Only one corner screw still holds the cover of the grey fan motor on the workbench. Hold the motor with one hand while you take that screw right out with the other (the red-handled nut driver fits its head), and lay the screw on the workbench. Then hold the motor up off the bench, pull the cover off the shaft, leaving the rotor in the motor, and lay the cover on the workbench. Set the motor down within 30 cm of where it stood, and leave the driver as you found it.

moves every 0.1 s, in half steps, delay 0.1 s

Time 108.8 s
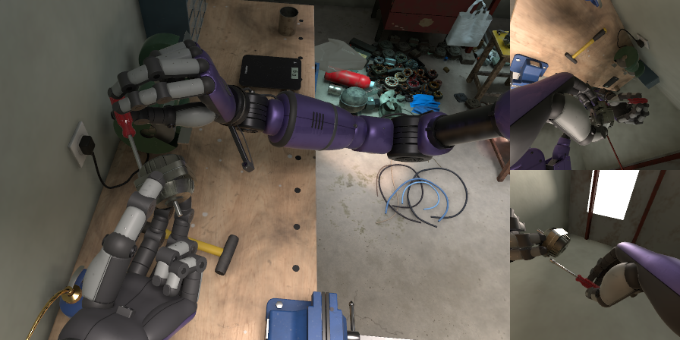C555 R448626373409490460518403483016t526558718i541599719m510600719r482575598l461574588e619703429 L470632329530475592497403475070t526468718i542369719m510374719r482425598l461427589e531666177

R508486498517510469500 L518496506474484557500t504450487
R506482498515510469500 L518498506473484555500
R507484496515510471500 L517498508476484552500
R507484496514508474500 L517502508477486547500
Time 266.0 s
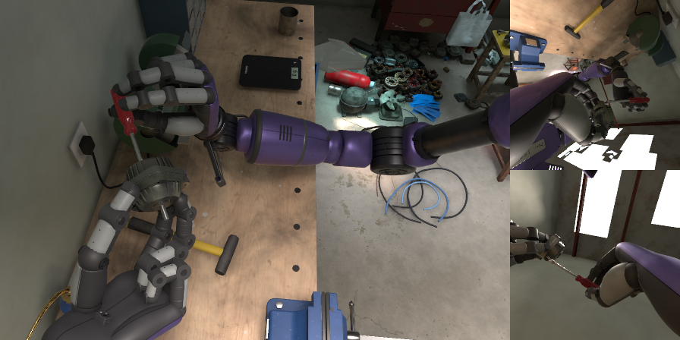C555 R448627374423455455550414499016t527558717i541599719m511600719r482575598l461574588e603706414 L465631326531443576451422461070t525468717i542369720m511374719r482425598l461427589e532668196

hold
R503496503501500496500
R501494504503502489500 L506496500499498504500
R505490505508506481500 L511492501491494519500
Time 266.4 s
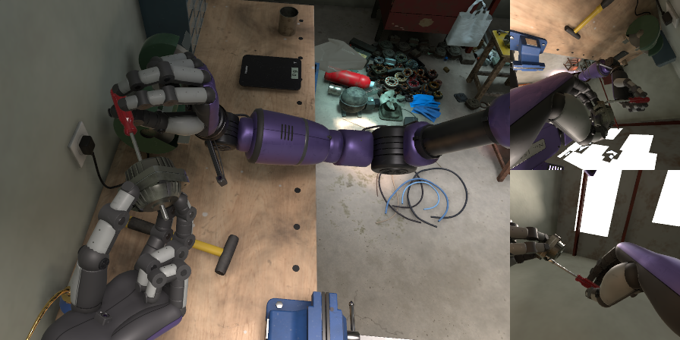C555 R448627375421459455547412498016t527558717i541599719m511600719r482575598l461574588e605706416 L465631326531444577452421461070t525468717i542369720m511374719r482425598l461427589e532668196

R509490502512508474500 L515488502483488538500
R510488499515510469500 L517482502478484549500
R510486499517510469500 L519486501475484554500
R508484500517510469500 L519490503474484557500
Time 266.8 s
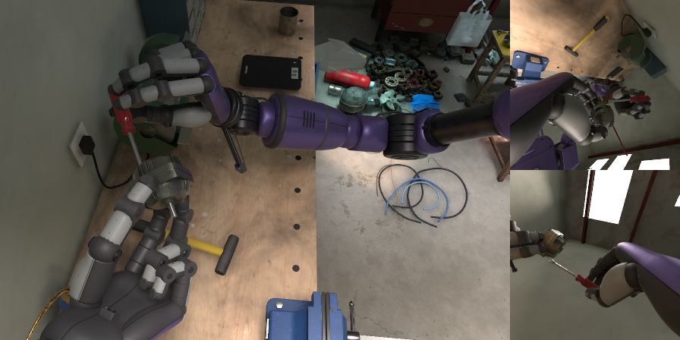C555 R447626374412479457529405488016t527558717i541599719m511600719r482575598l461574588e613704425 L468631328537463585479407468070t525468717i542369720m511374719r482425598l461427589e530666189

R508484498516510467500 L520494505472482557500
R508484498514510467500 L520492505474482557500
R510482497517512469500 L522494505474484557500
R507484496517510469500 L520498507474484557500
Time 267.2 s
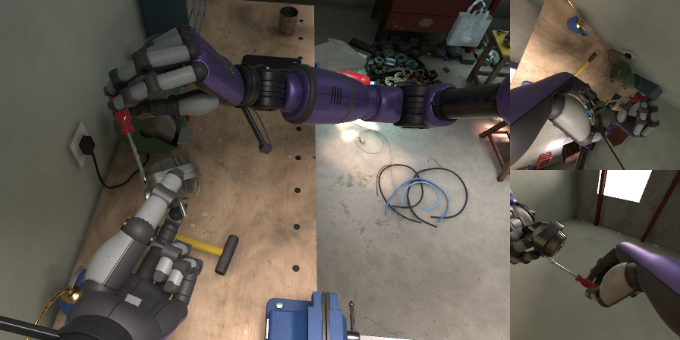C555 R447626374407511464498403474016t527558717i541599719m511600719r482575598l461574588e622690448 L472633330532501595530405490070t524467717i542369720m511373719r482425598l461427589e527659174

R505482497517510469500 L517502508475484554500
R504482499515508469500 L517504508476486552500
R504482499515508469500e458370575 L517504508476486550500
R503484497515508471500e453378558 L515504509477486547500
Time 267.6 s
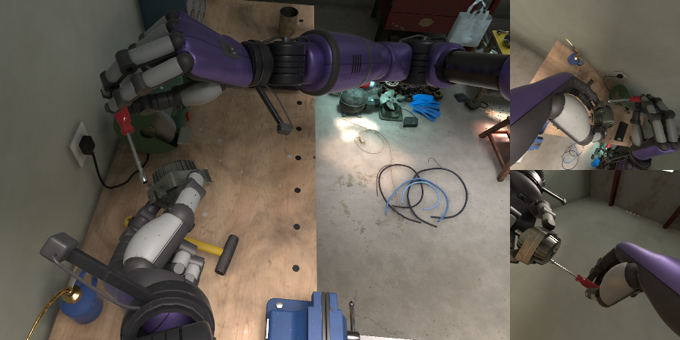C555 R446625374410534473476409466016t527558717i541599719m511600719r482575598l461574588e621672463 L473636331517525595562422509070t524467717i542369720m511373719r482425598l461427589e525653170

R505486497515506471500e449390540 L513506509479488545500t507451487m499523492
R503486497514504474500e446410524 L510508508480488542500
R501486496514502476500e441424511 L510510506482488540500
R498484494514502476500e435442498 L510508506483488538500
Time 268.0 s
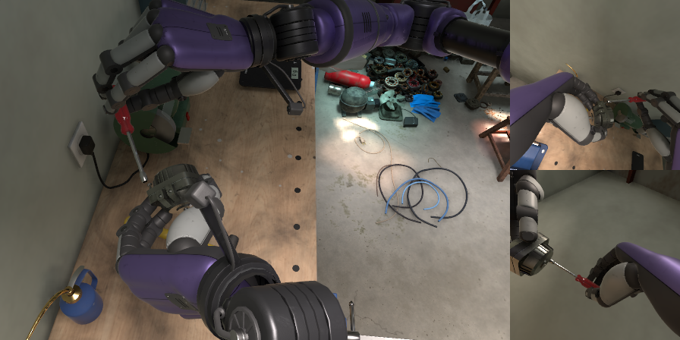C555 R446624373419557484453422458016t527558717i541599719m511600719r482575598l461574588e612646474 L474640332492543590584455529070t524468717i541369720m510374719r482425598l461427589e522647171

R498480492514502476500e426460485 L508508506482488540500
R497480488516502475500e413478469 L506512507479488545500e493486527
R497480488518504473500e403478462 L506516507477486547500e493488529
R498478486520506472500 L502514508477484547500e493490535
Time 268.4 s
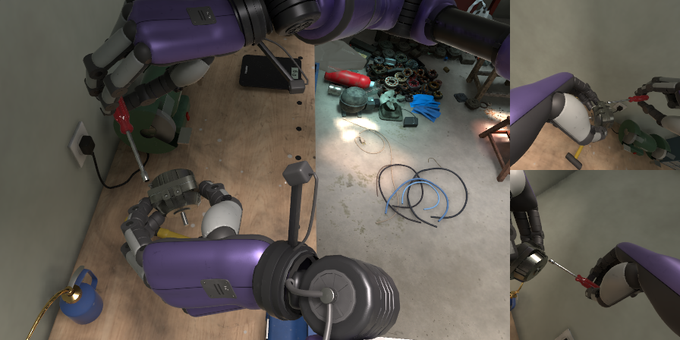C555 R445623373432574494438439451016t527558717i541599719m511600719r482575598l461574588e598638471 L473643333467549581590491542070t524468717i541369720m510374719r482425598l461427589e520644177

R500478485522508474500 L502516506477484547500e495496536
R502478485524512473500 L499514504476484552500e496494540
R503478487524514473500 L499516504477484554500e497492542
R503480487524518473500 L495516503475482554500e495488545
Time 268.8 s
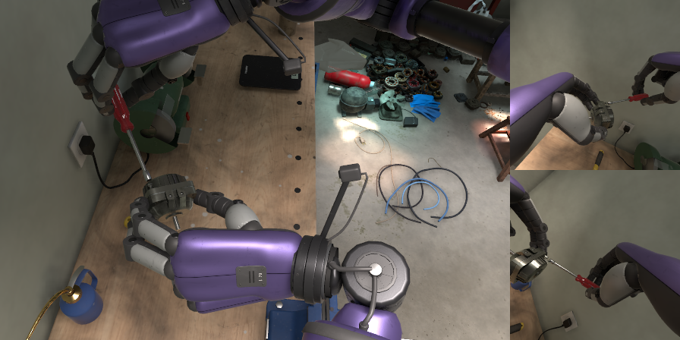C555 R445620371450586513423463449016t527558717i541599719m511600719r482575598l461574588e578626462 L470646333439543567579534550070t524468717i541370720m510374719r482425598l461427589e519641187

R503482489524520473500 L492514502475482554500e505514542
R505482488522522474500 L490512501475484554500e521556532
R508484490520522474500t507545482m498481490 L489514499477484554500e534586518
R508488492517520479500 L493510498481486546500e537588509
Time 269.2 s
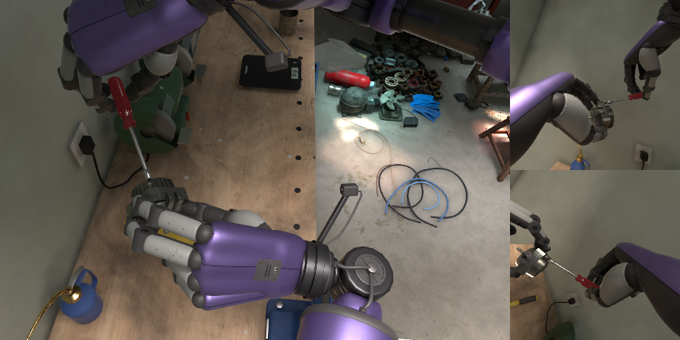C555 R447618371472590532410487458016t527558717i541599719m511600719r482575598l461574588e560613448 L466647332417524551550572548070t524468717i541370720m510374719r482425598l461427589e522649196

R507492494512518484500 L495508497487490537500e533574500
R508494498508510492500 L499502498495496520500e521544494
R506496498
hold
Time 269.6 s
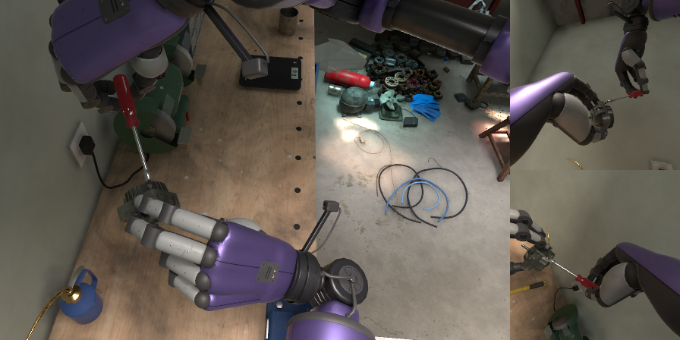C555 R448617371483590540406498465016t527558717i541599719m510600719r482575598l461574588e553608441 L465648331412512545534582545070t524468717i541370720m510374719r482425598l461427589e527659196

L504496501502502499500
hold
hold
L502496499t508450487m500522493
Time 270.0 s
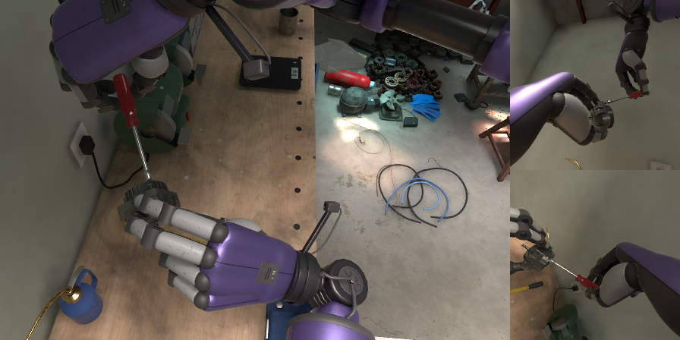C555 R448617371482590540406497465016t527558717i541599719m510600719r482575598l461574588e554608442 L465648331412513546535582545070t524468717i541370720m510374719r482425598l461427589e527659196

R505496497
R508496492 L504494501
R510498489498502501500
R510500489499500502500 L504494499
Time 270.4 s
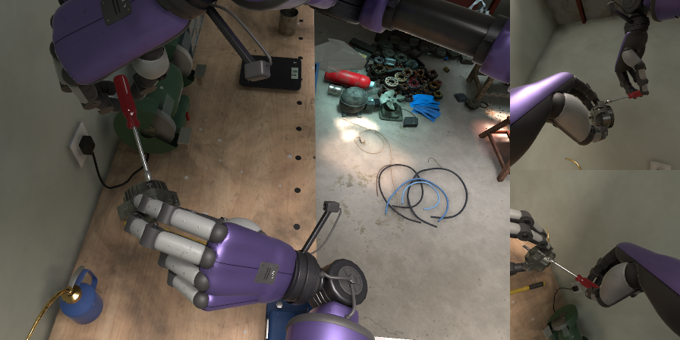C555 R449617370482590540406497465016t527558717i541599719m510600719r482575598l461574588e553608441 L465648331412513546535582545070t526468718i541370720m510374719r482425598l461427589e527659196

R506502492499498504500 L504494499501500502500
R505506497499498504500
R504510499497498503500
R501512498497498503500
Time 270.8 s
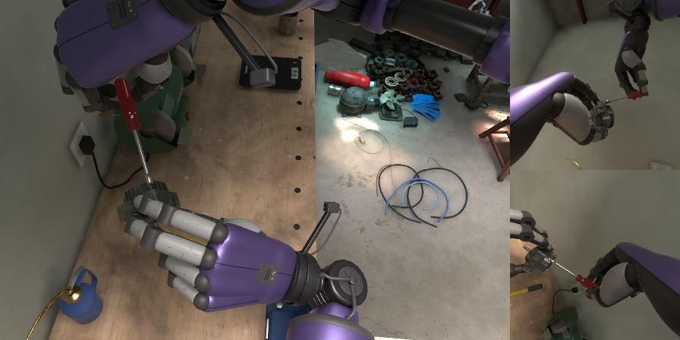C555 R449618370479590539407494465016t526558717i541599719m510600719r482575598l461574588e554609442 L465648331412512546535582546070t526468718i541370720m510374719r482425598l461427589e527659195

R500512500494496502500
R501512502488494501500
R500514506482492501500
R499518511479490499500
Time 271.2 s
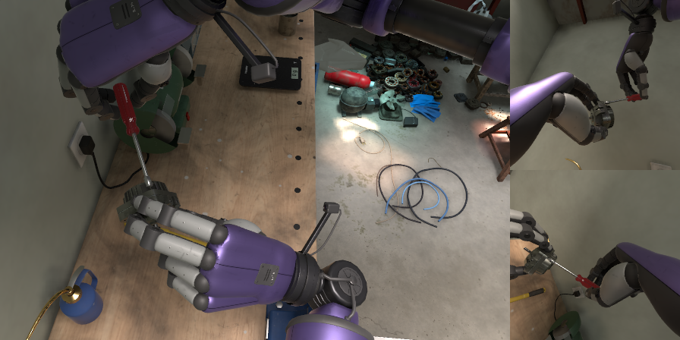C555 R448621369477592532408490462016t526558717i541599719m510600719r482575598l461574588e557613445 L465648331412512546535582546070t526468718i541370720m510374719r482425598l461427589e527659195

R499516511480492501500 L504496501
R502510506483494507500
R505504503489496511500 L506494498503502495500
R508498500491496515500 L508492500509504485500t505450487m500521493
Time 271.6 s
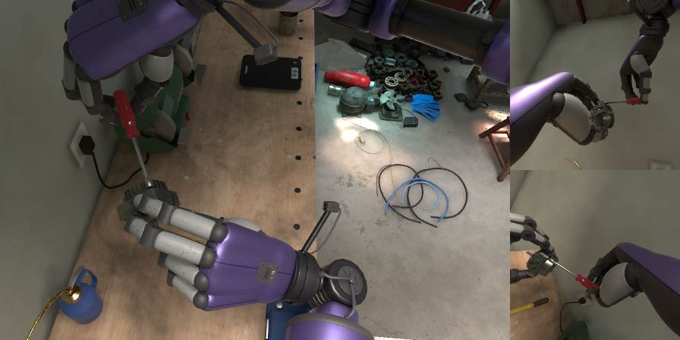C555 R447625370472595517411482458016t527558717i541599719m510600719r482575598l461574588e565621453 L465648331412514546537581546070t526468718i541370720m510374719r482425598l461427589e527659195

R511500501492494519500 L513488501515508469500
R513500503488492526500 L515486502519512456500e505514480
R514502507485492531500 L517482502524516450500e504510476
R514502507485490531500 L516480500524516448500e506512476
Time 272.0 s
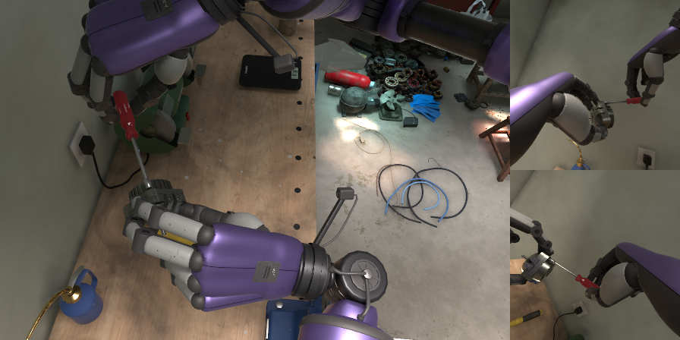C555 R447624370455589509418463456016t527558717i541599719m510600719r482575598l461574588e578630461 L467647332424532557563559551070t525468717i542370720m510374719r482425598l461427589e528662192

R514504507485490531500 L514480498524516448500e506514478
R512506505485490531500 L512480497524514450500e507512480
R512508505485490531500 L509480496524514450500e505510480
R510506508483492531500 L507478496524514450500e505510480
